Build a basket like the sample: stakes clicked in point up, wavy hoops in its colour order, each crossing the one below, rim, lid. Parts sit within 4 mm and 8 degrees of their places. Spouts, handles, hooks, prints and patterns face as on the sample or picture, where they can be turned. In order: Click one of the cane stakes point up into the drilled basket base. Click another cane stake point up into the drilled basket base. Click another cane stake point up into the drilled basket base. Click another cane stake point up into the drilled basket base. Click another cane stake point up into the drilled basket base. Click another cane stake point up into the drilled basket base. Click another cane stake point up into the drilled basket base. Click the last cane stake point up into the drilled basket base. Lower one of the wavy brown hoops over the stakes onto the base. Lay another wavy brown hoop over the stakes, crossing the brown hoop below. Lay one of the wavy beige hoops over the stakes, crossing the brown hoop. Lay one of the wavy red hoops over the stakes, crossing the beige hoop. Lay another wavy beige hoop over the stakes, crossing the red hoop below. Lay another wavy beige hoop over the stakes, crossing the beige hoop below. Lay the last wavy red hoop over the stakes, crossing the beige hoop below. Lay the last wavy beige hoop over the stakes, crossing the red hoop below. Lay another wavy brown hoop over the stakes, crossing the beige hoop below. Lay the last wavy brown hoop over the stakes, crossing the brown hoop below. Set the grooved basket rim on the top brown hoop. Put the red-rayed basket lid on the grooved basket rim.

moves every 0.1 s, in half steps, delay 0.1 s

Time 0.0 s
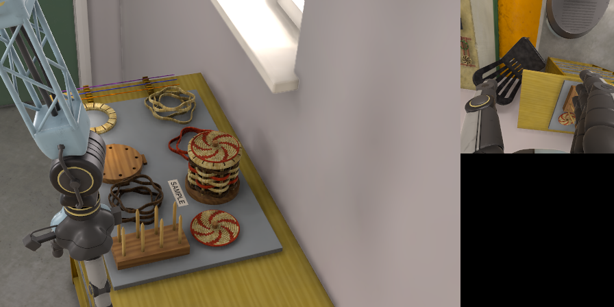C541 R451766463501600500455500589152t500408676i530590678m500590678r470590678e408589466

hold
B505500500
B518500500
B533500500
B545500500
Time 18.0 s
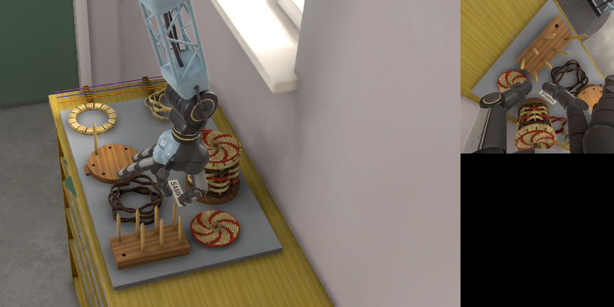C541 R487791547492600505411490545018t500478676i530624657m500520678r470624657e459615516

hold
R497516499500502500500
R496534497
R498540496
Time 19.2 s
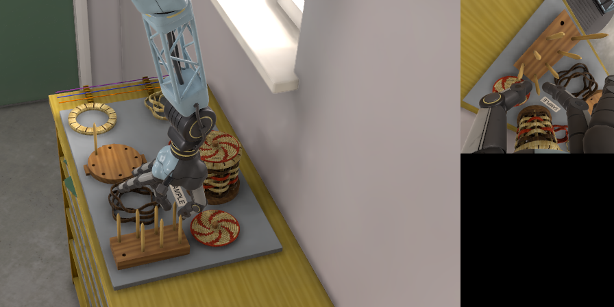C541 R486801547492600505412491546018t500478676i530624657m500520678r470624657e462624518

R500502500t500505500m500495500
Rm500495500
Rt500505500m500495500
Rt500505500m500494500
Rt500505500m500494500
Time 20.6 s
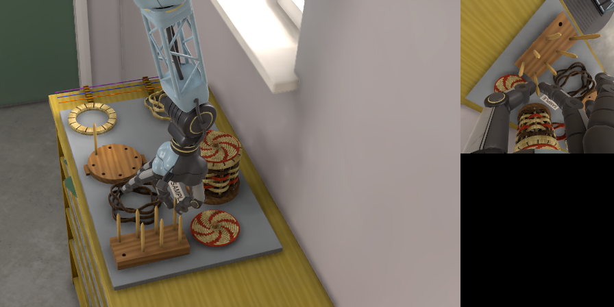C541 R486796547492600505412491546001t500486675i530610668m500511677r470610668e460618517

R483440532i500492505r500492505
R472446558i500492505r500492505
R460458579i500492504r500492504
R453468588e475466577
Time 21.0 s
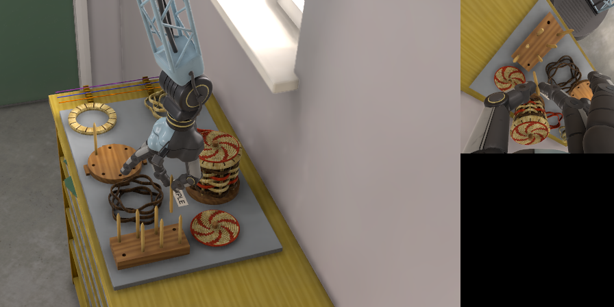C541 R482783556492600505412491546001t500486675i530600674m500511677r470600674e454607524

R453478590
R452486593i500497501r500497501
R451496596499500503500
R450504594
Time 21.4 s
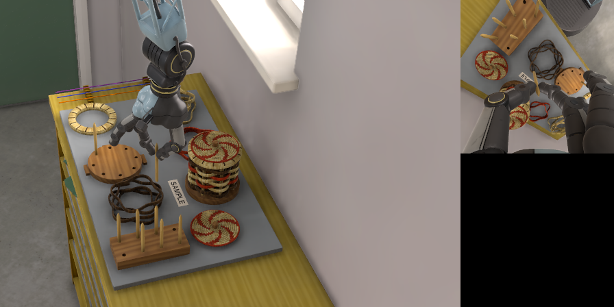C541 R471779576492600504412491546001t500487675i530595676m500511677r470595676e449603542

R452518593
R453530588
R460546575
R470558559
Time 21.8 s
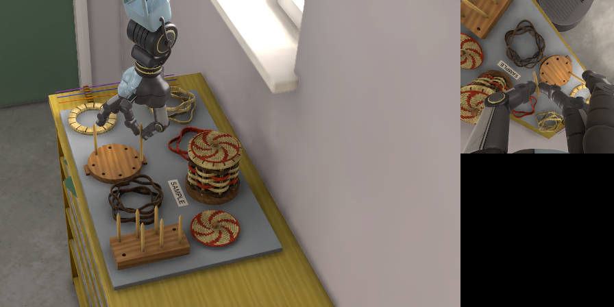C541 R461784595491599504412490546001t500487675i530594676m500511677r470594676e447608559

R482558534
R492546515
R496524502
R499508498501500497500
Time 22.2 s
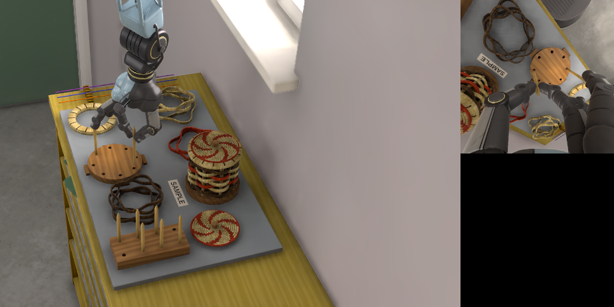C541 R458795602490599504412490546001t500487675i530594676m500511677r470594676e448617566

hold
hold
R500498500
hold
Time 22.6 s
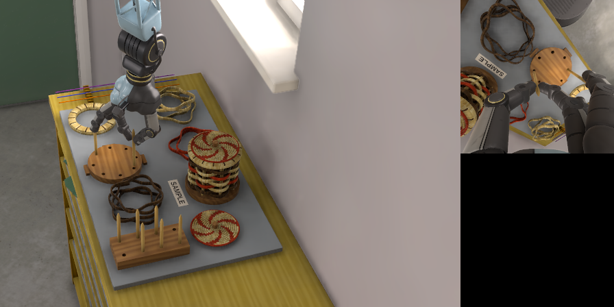C541 R458795602492600504412491546001t500487675i530594676m500511677r470594676e447617567

hold
R500500500
hold
R500504500
